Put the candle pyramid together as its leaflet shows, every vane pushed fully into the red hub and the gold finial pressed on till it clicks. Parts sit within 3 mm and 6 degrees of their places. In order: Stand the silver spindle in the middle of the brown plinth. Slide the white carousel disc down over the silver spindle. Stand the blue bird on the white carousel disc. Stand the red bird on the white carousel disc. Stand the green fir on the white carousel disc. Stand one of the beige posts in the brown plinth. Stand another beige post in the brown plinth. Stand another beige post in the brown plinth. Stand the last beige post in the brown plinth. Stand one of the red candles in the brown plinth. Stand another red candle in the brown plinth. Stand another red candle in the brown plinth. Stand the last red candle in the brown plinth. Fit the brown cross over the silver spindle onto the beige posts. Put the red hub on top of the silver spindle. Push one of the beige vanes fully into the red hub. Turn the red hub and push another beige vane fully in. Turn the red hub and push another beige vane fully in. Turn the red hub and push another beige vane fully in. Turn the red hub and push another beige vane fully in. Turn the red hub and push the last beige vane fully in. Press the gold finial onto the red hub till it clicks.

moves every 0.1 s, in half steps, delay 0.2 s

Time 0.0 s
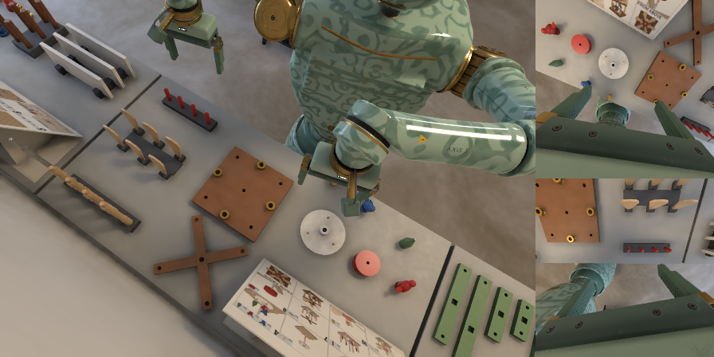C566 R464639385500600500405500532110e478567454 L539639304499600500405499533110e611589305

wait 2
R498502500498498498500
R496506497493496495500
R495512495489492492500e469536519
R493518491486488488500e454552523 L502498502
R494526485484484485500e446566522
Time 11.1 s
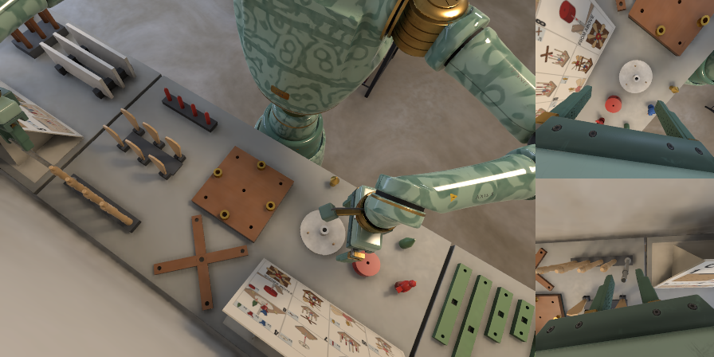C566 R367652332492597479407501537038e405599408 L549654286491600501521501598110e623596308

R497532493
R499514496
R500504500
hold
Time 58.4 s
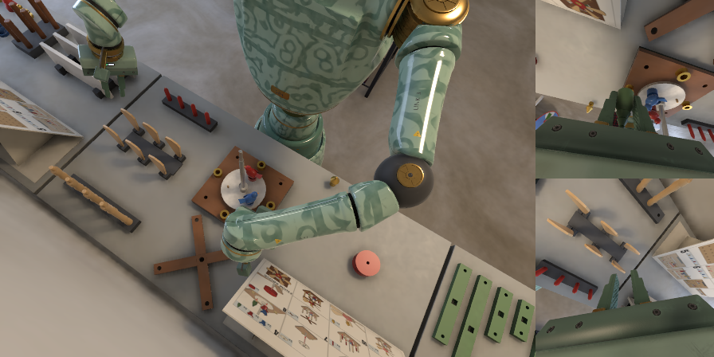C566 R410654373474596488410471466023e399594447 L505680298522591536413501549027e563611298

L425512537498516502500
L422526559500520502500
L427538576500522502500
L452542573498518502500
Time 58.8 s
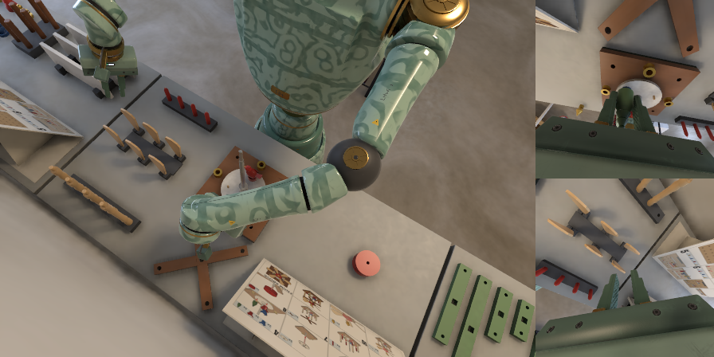C566 R410654373474596488410471466023e399594447 L488682305525591533419501559027e543613306

L479538559498512502500
L494526536
L502512514
L501502504
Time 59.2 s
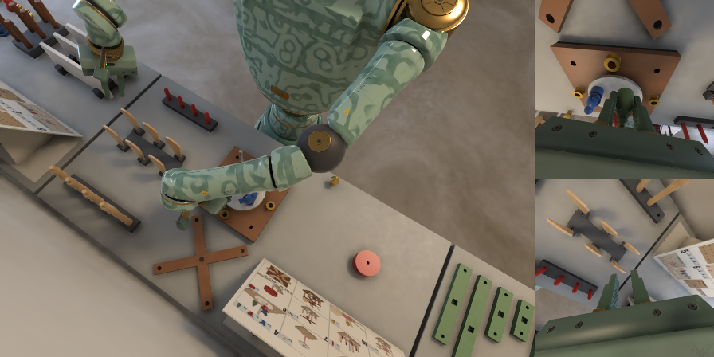C566 R410654373474596488410471466023e399594447 L479691320529591530427501568027e531618317

hold
hold
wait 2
L507502519
L512506538
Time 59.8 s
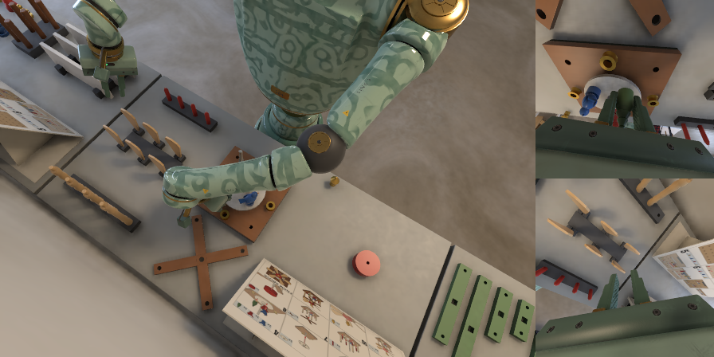C566 R410654373474596488410471466023e399594447 L479691320529591530427501568027e531619317

L512510538
L509512530
L506512515
L503512505
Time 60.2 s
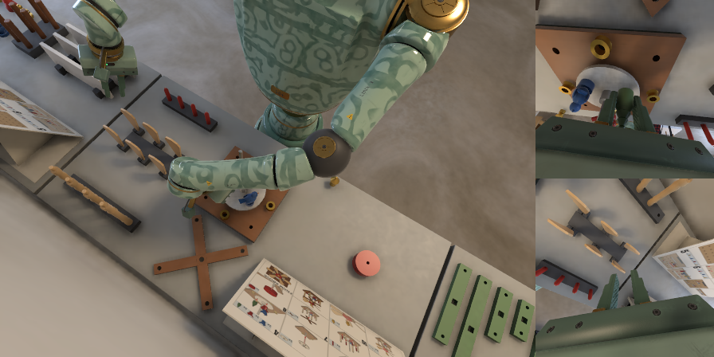C566 R410654373474596488410471466023e399594447 L481693326529591529427501568027e533620316

L500514500
L500514500
L500510500500496500500
L500506498500492500500
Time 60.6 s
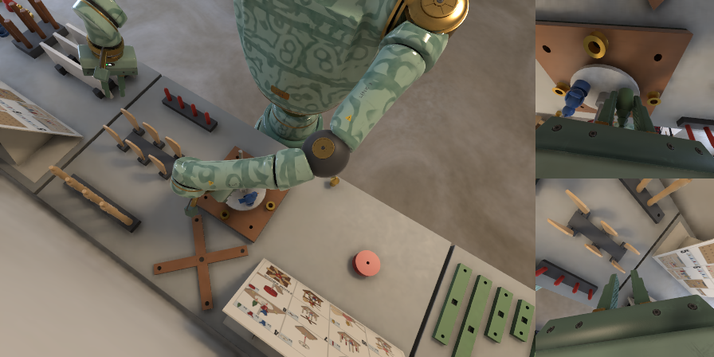C566 R410654373474596488410471466023e399594447 L481696328529591530427501568027e533622317

hold
hold
hold
R503500478496510497500 L500502500500500500511
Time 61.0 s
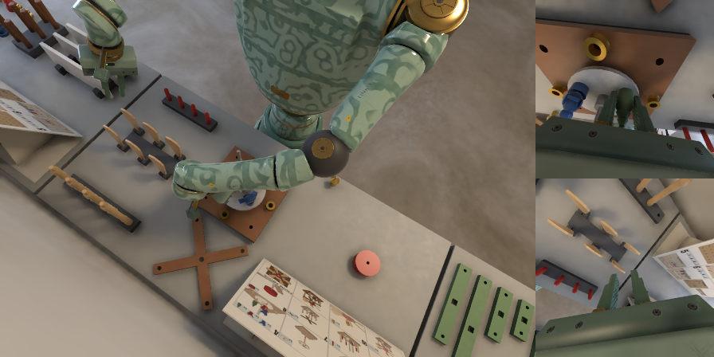C566 R410654373474596488410471466023e399594447 L481697328528591531424501565027e534623317

R506500450495522495500 L500498500
R508502420491534491500 L495482495
R510502398488544488500 L490462486
R512500384486552488500 L483440479
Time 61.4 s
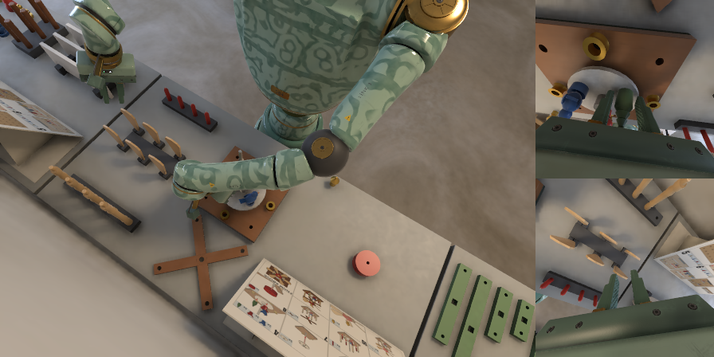C566 R410655366475596489406473477023e399594442 L481697328528591531424501565038e533623317

R515496379486554488523 L480422473500502500500
R517492379483554489500 L495416467500508502500
R515490379483554489500 L518422460500518502500
R515490379484554487500 L556436452499530504500
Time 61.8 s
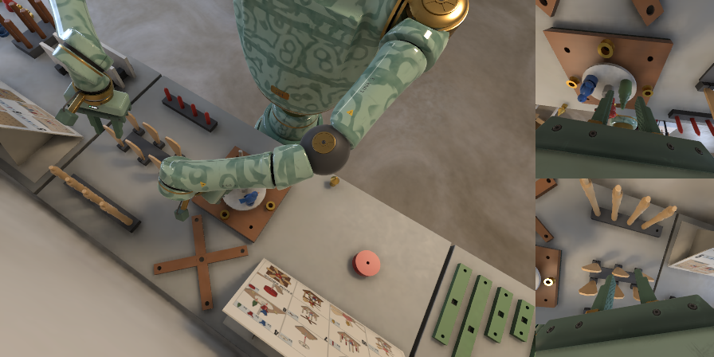C566 R413655341481597488403483516045e401594419 L477683323528591531425501566038e532616315

R514494383484552487500 L589452447499542506500
R512502401485544492500 L610466446497548508500
R508512422489534494500 L615476451497548508500
R500526445491524494500 L617482453499548508500
